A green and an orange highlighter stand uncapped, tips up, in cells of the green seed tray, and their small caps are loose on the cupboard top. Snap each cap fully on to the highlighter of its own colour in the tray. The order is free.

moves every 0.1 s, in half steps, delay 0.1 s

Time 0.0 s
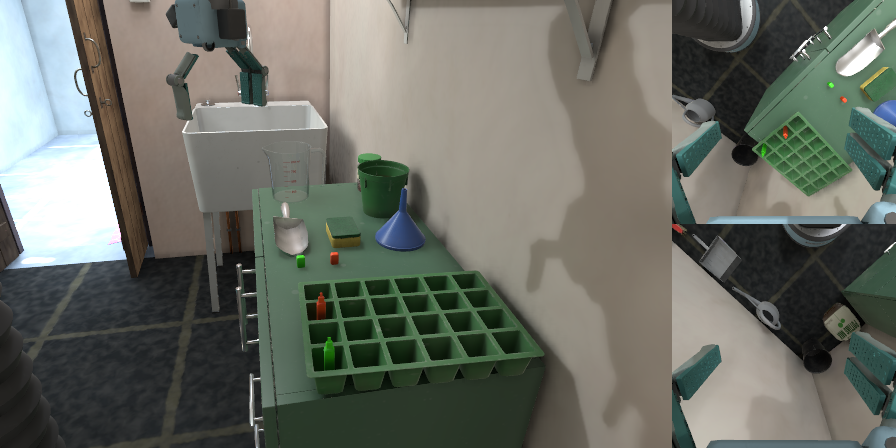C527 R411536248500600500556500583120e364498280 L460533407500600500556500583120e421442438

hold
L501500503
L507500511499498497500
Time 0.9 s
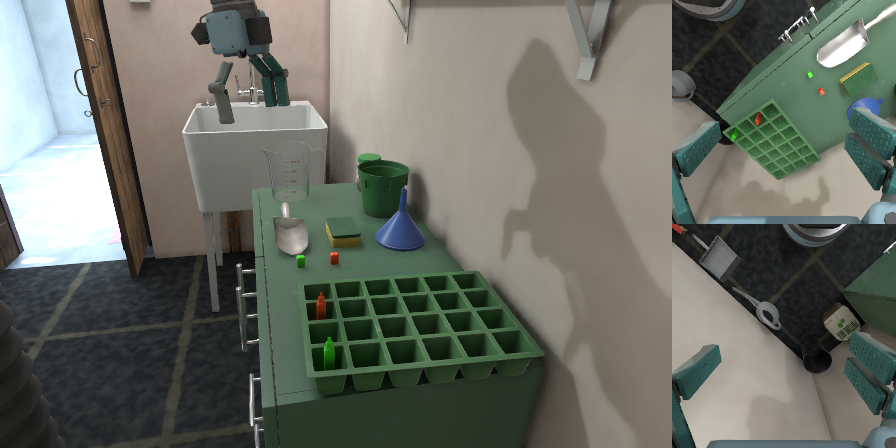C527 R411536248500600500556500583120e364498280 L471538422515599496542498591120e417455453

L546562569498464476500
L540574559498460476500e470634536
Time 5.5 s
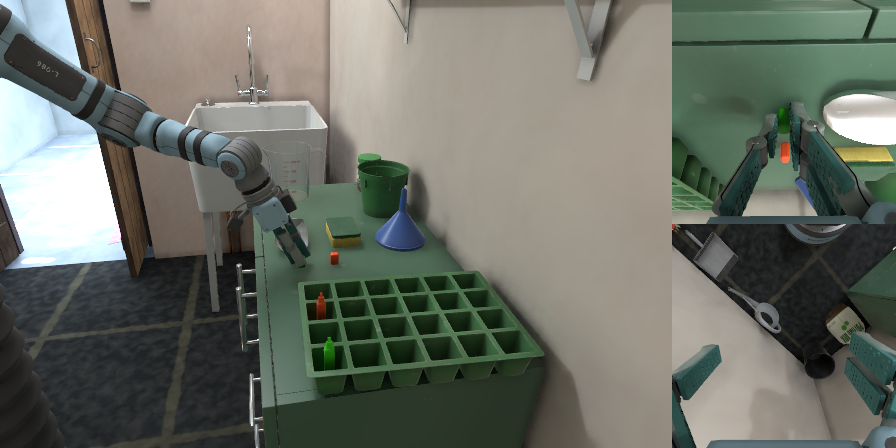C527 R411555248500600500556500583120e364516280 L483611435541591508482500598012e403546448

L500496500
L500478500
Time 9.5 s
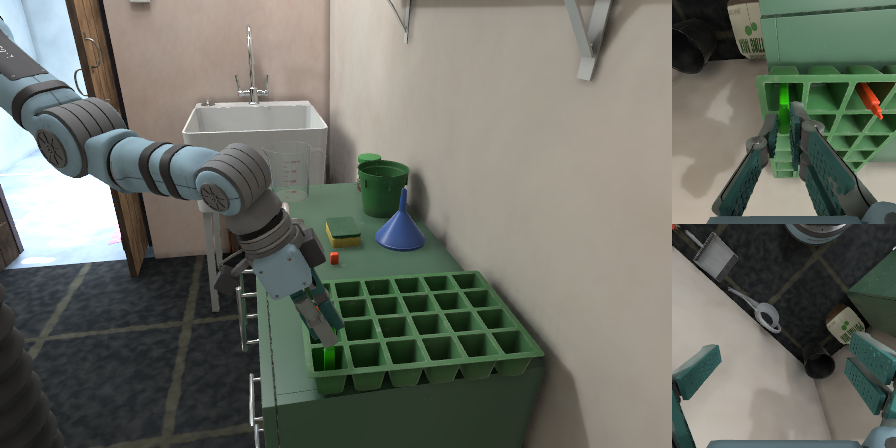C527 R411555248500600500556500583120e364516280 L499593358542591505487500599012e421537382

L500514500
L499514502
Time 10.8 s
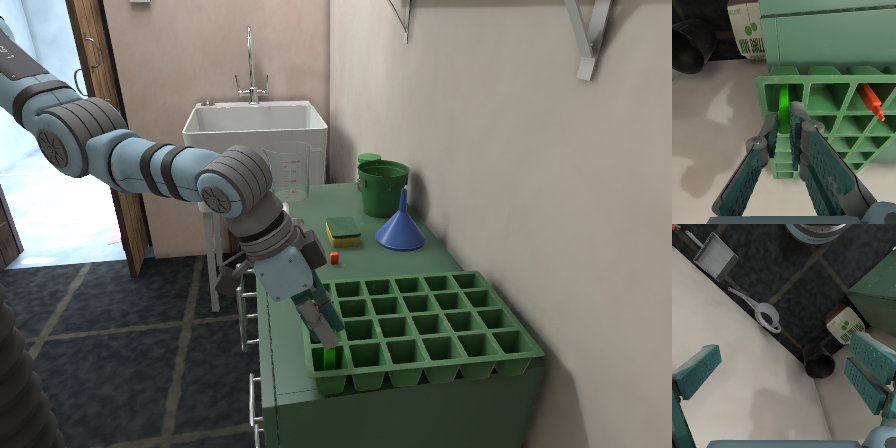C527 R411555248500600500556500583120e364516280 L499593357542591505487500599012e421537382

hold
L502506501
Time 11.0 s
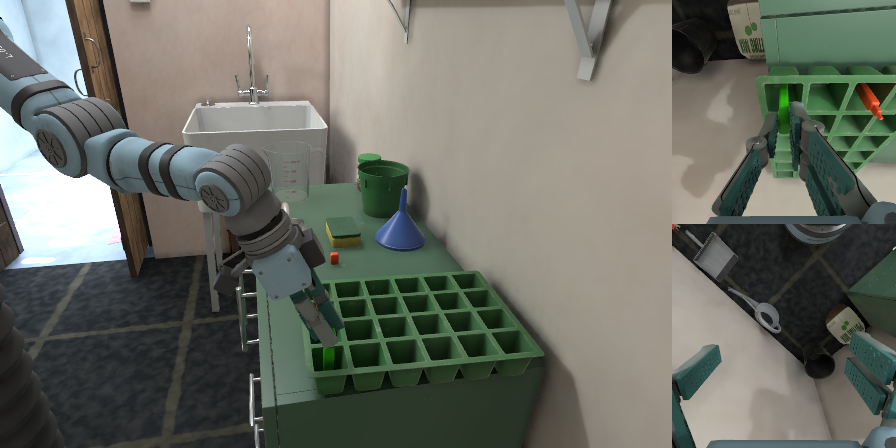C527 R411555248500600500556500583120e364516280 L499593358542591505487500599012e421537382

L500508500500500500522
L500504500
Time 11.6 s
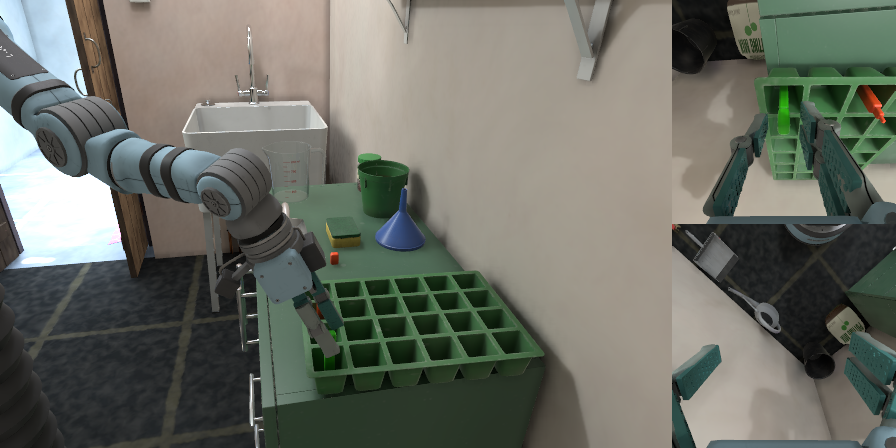C527 R411555248500600500556500583120e364516280 L499594358542591505487500599034e421536382

L500480500
L500456504
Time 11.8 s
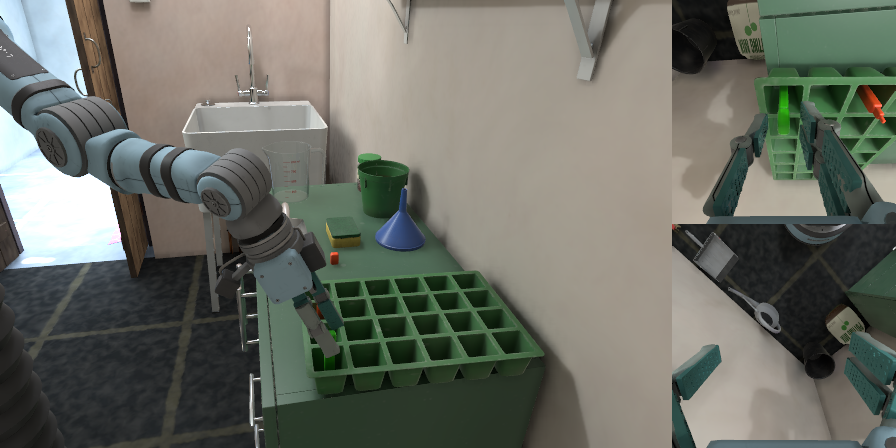C527 R411555248500600500556500583120e364516280 L499594358542591506487500599034e421536382

L501440523
L500438548
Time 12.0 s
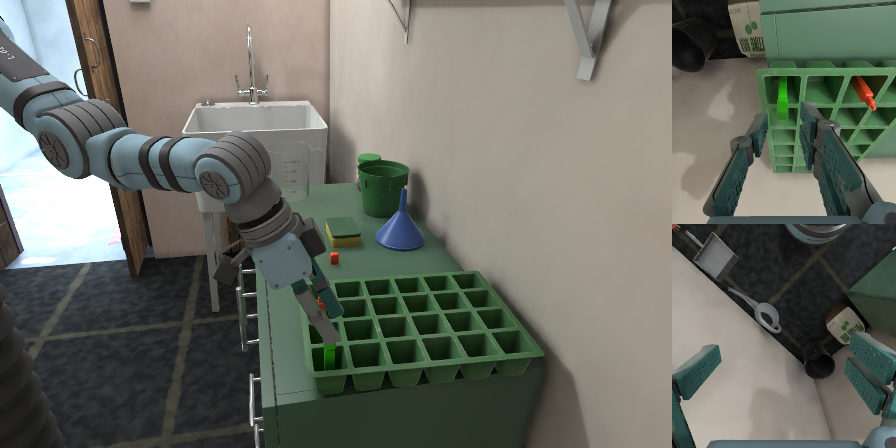C527 R411555248500600500556500583120e364516280 L499587359542591505487500599034e421537383

L501464576500498500500
L502490598
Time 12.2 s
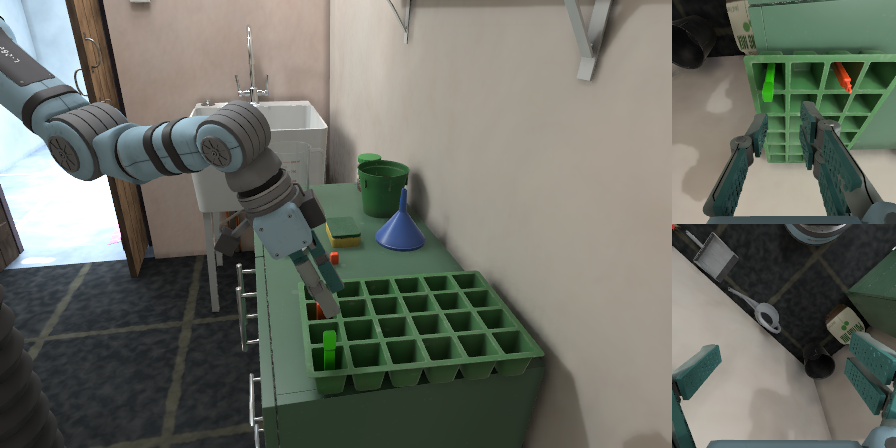C527 R411555248500600500556500583120e364516280 L499581365542590505487501599034e421539387

L503502608502498501500
L502502609502496501500
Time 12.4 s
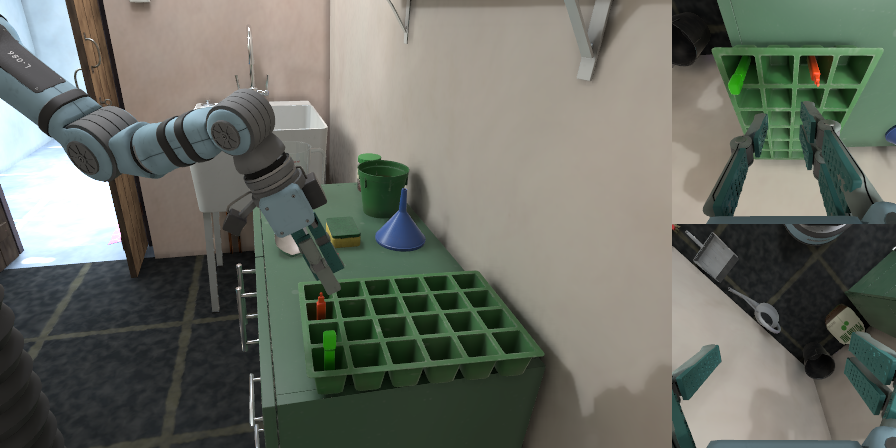C527 R411555248500600500556500583120e364516280 L499581376542590505486501599034e421542395

L502502611
L502502609
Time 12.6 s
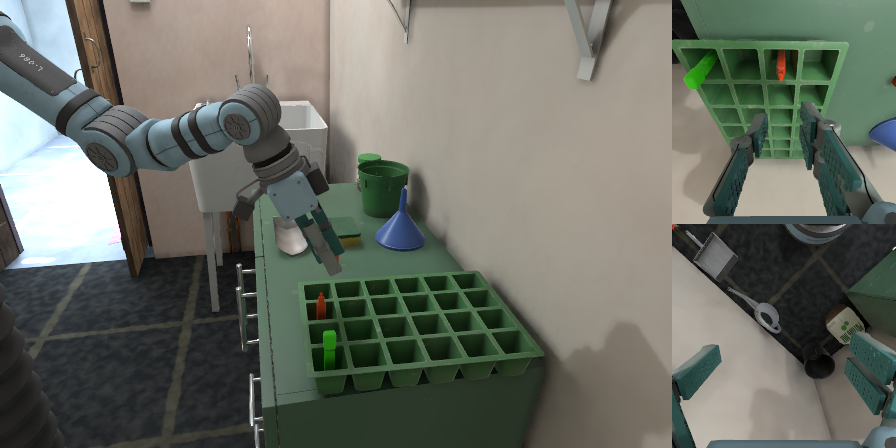C527 R411555248500600500556500583120e364516280 L499581388542590506485500599034e421544404

L502500609502498501500
L501500608501496503500
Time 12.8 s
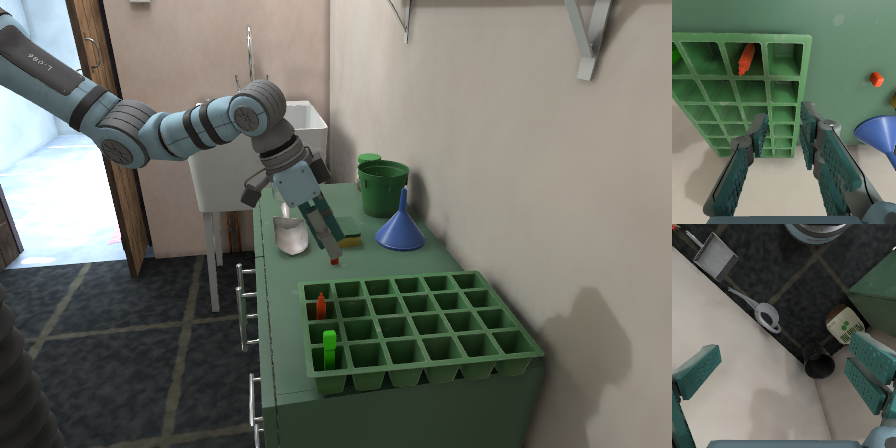C527 R411555248500600500556500583120e364516280 L500581400542590506484500599034e421544414

L502500607500496500500
L502502607500496500500
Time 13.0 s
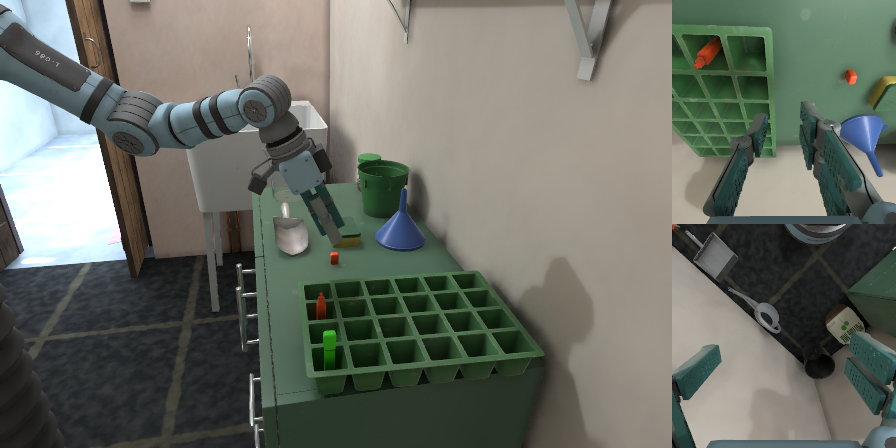C527 R411555248500600500556500583120e364516280 L500581412542591507483500599034e421542424

L500508606
L499516598502498501500
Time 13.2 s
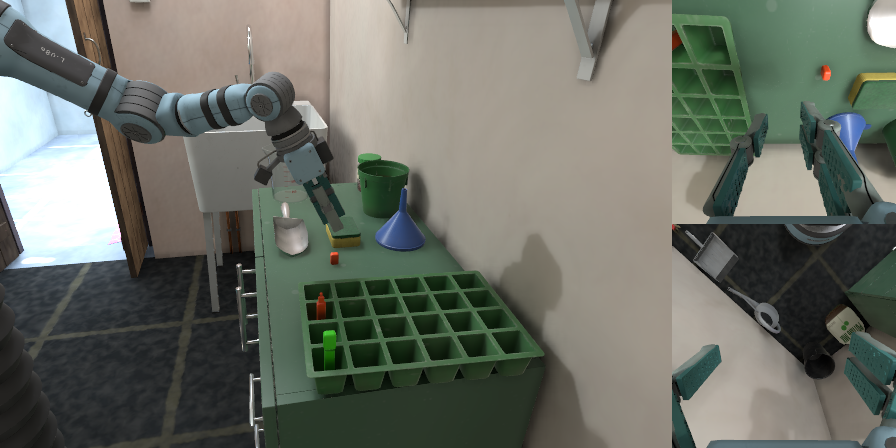C527 R411555248500600500556500583120e364516280 L500582424542591507482501598034e419540433

L500532573
L500546548501498498500
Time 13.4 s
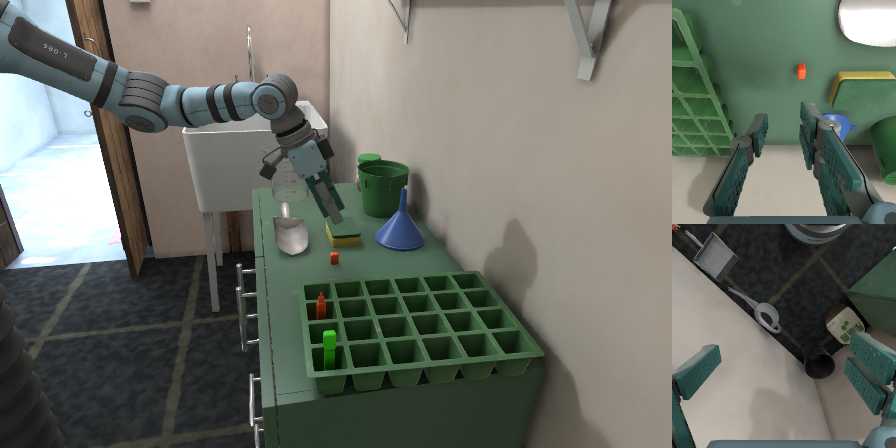C527 R411555248500600500556500583120e364516280 L501584434541591508481500598034e418537440

L501544523501498498500
L499532506
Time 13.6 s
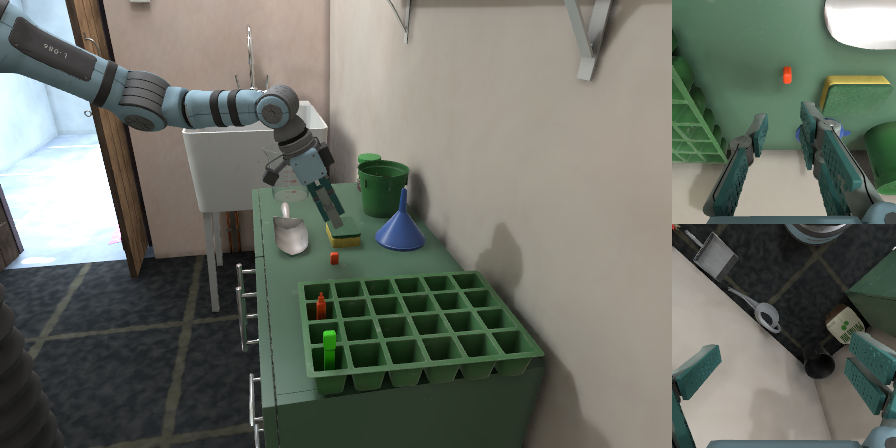C527 R411555248500600500556500583120e364516280 L501590438542591507481501598034e417537441

L498518499
hold
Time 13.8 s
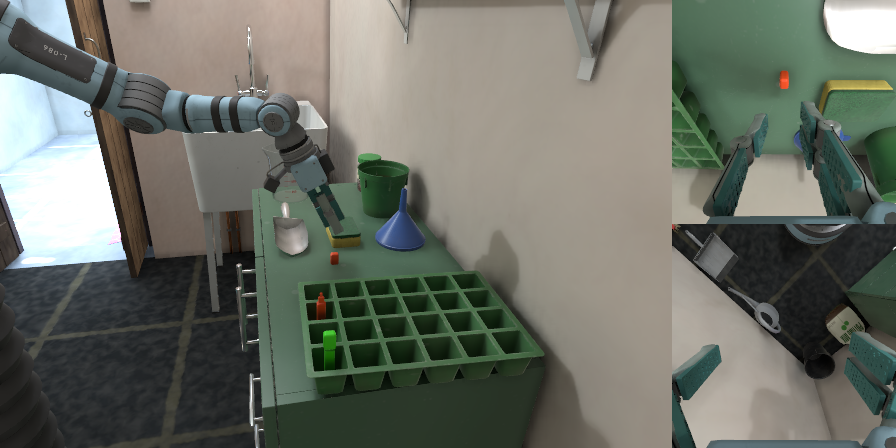C527 R411555248500600500556500583120e364517280 L501593439541591508481501598034e417538440

hold
hold
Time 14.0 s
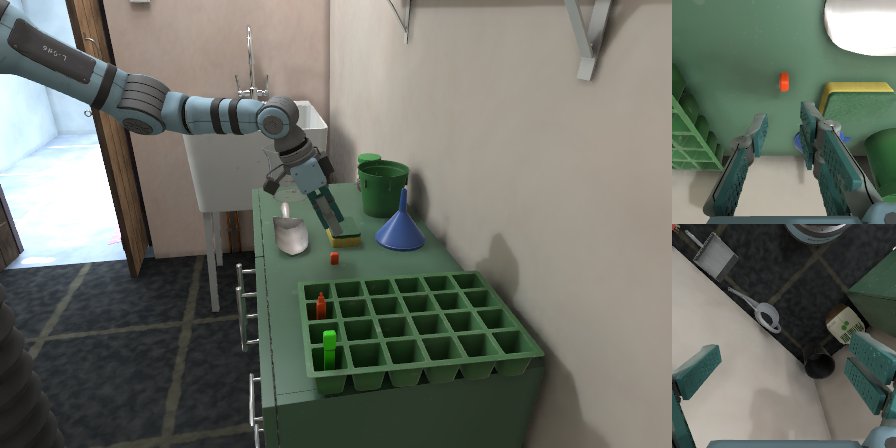C527 R411555248500600500556500583120e364516280 L501593439542591508481500598034e417538440

L500514500
L500530500
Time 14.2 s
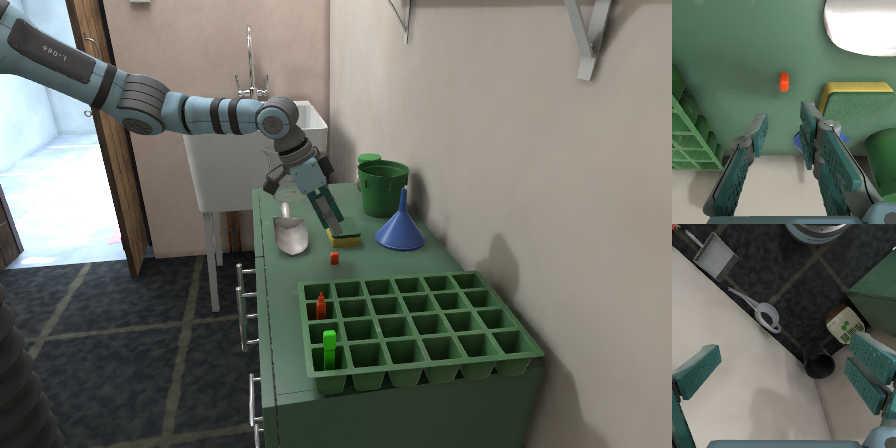C527 R411555248500600500556500583120e364516280 L501594439542591508481500598034e417538440

L500546500
L498558499
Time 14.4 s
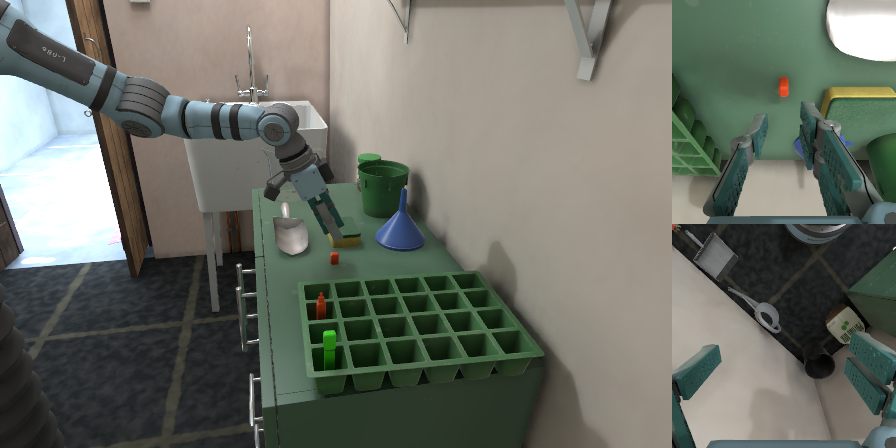C527 R411555248500600500556500583120e364516280 L501598439542591508481500598034e417539439

L498554499
L498544499
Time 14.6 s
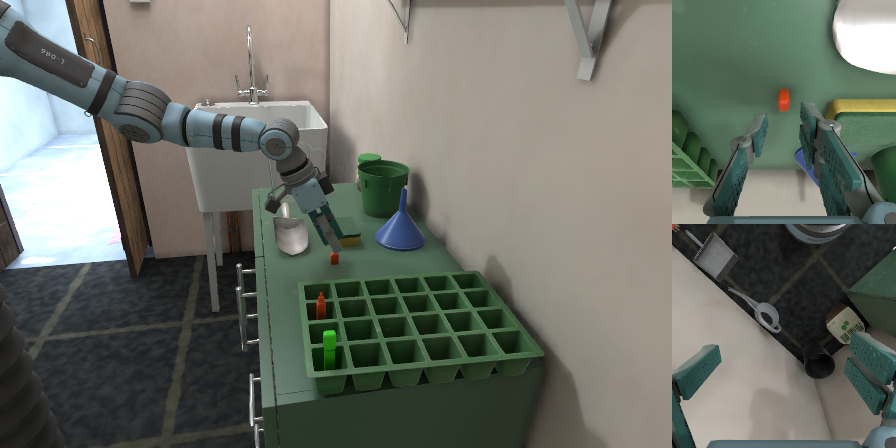C527 R411555248500600500556500583120e364517280 L501605439541591508481501598034e418540436

L499530497
L498518499
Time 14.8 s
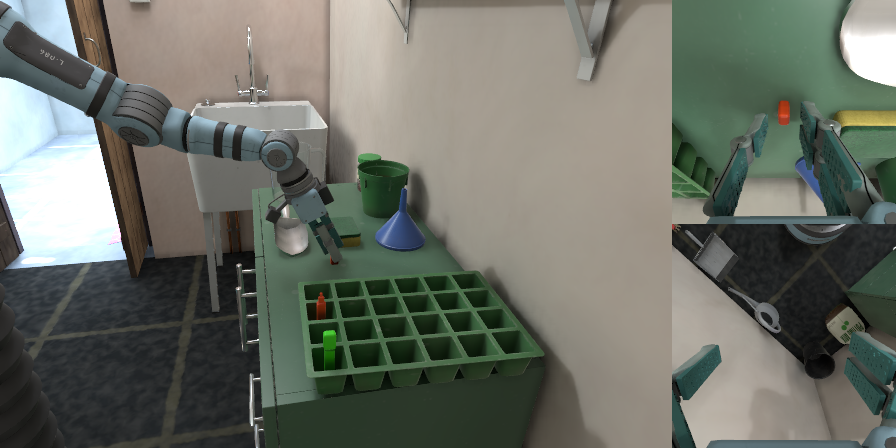C527 R411555248500600500556500583120e364517280 L500609439541591508481501598034e418541433

L498508499
L500502500
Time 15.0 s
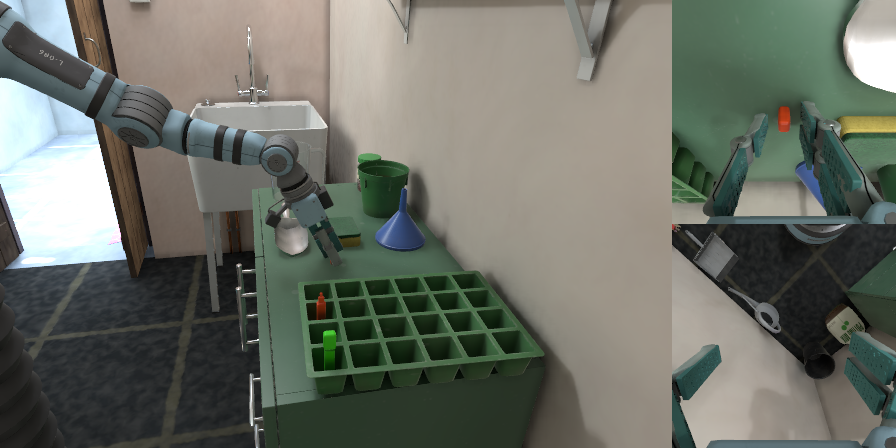C527 R411555248500600500556500583120e364517280 L500611439542591508481500598034e419541431

hold
hold
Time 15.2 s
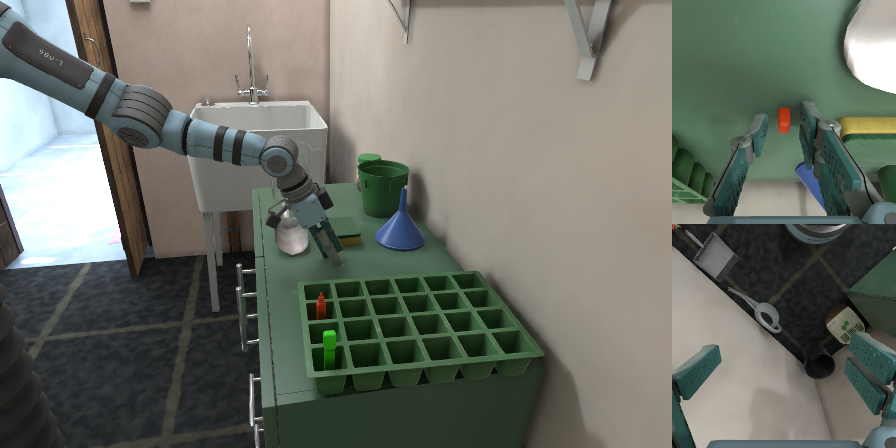C527 R411555248500600500556500583120e364516280 L500611439542591508481500598034e419541431

L500500500500500500466
hold
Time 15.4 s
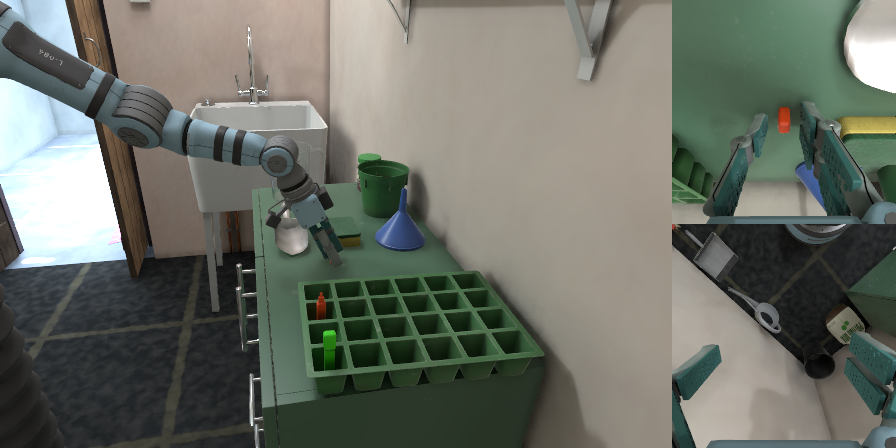C527 R411555248500600500556500583120e364516280 L501611439542591508481500598034e419541431

hold
hold
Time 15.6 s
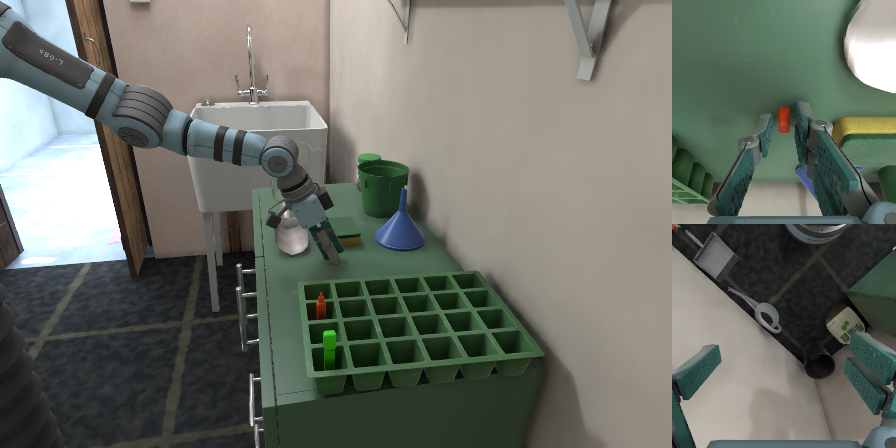C527 R411555248500600500556500583120e364516280 L501611439542591508481500598015e419541431

hold
hold
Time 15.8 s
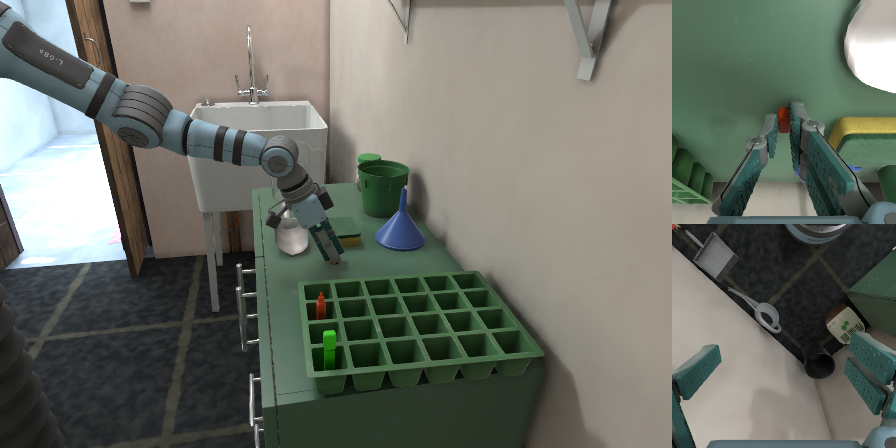C527 R411555248500600500556500583120e364516280 L501611439542591508481500598012e419541431

L500496500
L500480500
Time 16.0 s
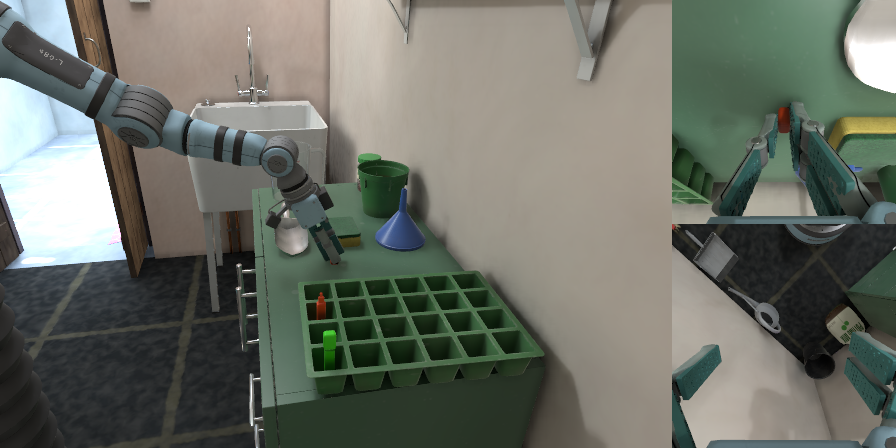C527 R411555248500600500556500583120e364516280 L501611439542591508481500598012e419541431

L500458500
L498430499
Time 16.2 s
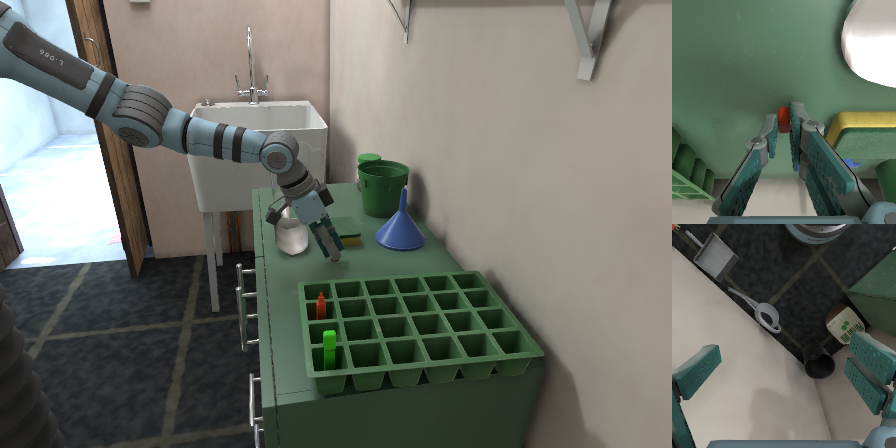C527 R411555248500600500556500583120e364516280 L501608439542590508480500598012e418541432

L499408497499502502500
L498404483499504502500
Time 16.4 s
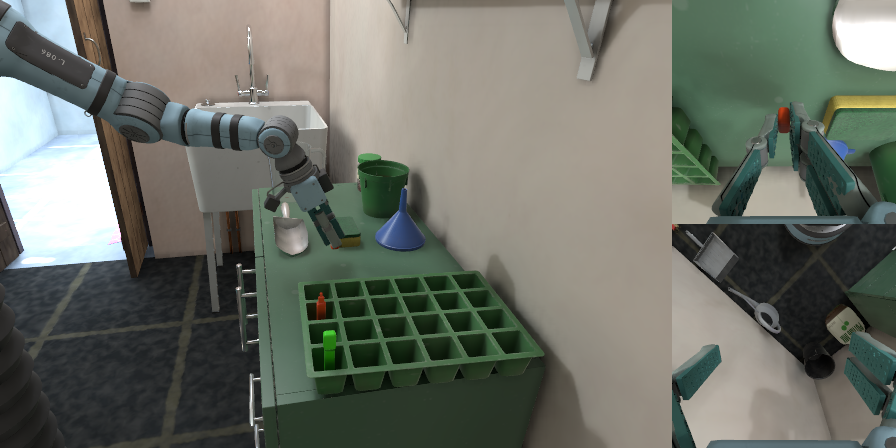C527 R411555248500600500556500583120e364516280 L501599438542590509480500598012e417541437

L496412463499504502500
L495434435499504502500
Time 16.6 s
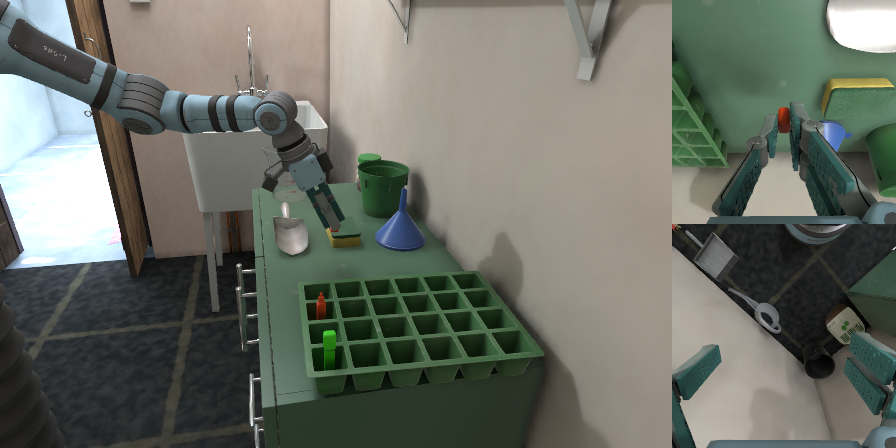C527 R411555248500600500556500583120e364516280 L500588436542590508482500598012e417538441

L495462412
L493484399499502502500
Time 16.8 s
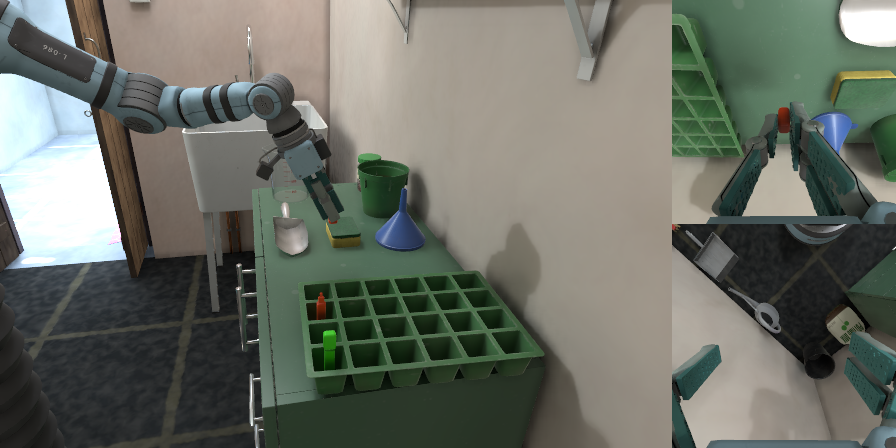C527 R411555248500600500556500583120e364516280 L499582428542590508483500599012e417537440

L491496394499504502500
L491500394
